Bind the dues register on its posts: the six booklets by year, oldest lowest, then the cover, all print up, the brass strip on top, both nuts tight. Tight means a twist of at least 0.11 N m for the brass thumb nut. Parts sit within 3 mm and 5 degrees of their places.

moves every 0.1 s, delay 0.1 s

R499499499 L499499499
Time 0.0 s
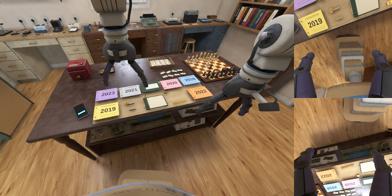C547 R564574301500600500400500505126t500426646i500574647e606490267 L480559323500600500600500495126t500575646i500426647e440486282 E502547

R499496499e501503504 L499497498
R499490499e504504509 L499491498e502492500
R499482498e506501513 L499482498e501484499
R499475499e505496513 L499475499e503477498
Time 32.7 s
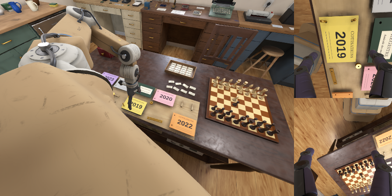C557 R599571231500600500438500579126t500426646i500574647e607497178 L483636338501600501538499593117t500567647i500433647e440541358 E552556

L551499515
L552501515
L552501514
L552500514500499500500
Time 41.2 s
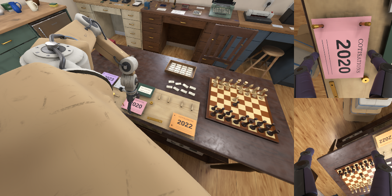C556 R599571230500600500439500579126t500426646i500574647e605497177 L478650337500600500539499592118t500568646i500433647e440547358 E552556

L500497499
L500488499t500499500
L499478499
L498466502
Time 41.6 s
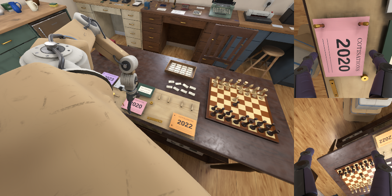C556 R599571230500600500439500579126t500426646i500574647e605497177 L478646337500600501539499592118t500567646i500433647e438546358 E552556

L495461508i500500499
L488468522
L482482535500499501500
L476493546
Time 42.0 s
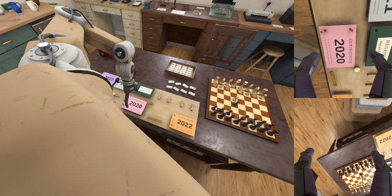C557 R599571231500600500438500579126t500426646i500574647e606497178 L474634345500600501538499592118t500567646i500433647e428540354 E552556

L474499550500499500500
L473501552
L473501552
L474501551
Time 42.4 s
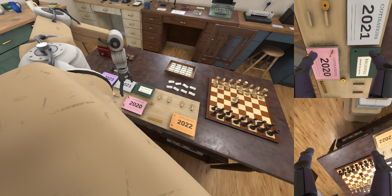C556 R599571230500600500439500579126t500426646i500574647e606497177 L464635366501600499538500593118t500567646i500433646e419539350 E552556

L475501548501499501500
L481500538
L487500526
L494499512
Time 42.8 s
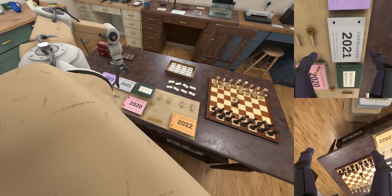C556 R599571230500600500439500579126t500426646i500574647e606497177 L455636382500600499537501593118t500567646i500433646e421540351 E552556

hold
hold
hold
L501506498
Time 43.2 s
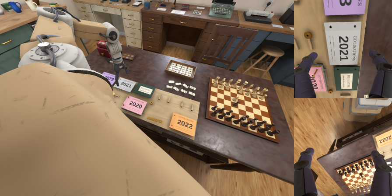C556 R599571230500600500439500579126t500426646i500574647e606497177 L455636384500600500537500593118t500567646i500433646e421540351 E552556

L502514498
L502520498500501500500
L503523498
L502522497
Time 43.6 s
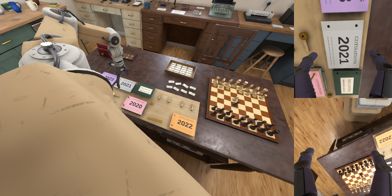C556 R599571230500600500439500579126t500426646i500574647e606497177 L456642383500600500538501593118t500567646i500433646e424541352 E552556

L501518498
L500514498501501499500
L499511498
L500507499
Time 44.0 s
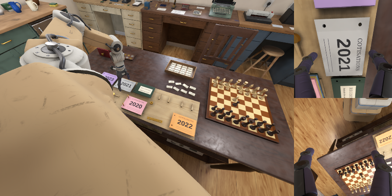C556 R599571230500600500439500579126t500426646i500574647e606497177 L456651383500600500539500592118t500567646i500433646e427544353 E552556

L500501499
L500498499
Lt500495499i500507500
Lt500493500i500503501
Lt500493501i500511502
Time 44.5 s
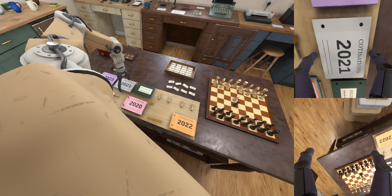C556 R599571230500600500439500579126t500426646i500574647e606497177 L456652383500600500539500592111t500564646i500436647e428544354 E552556

Lt500498500i500505500
Lt500501499i500503499
Lt500501500i500501500
Lt500493502i500513502
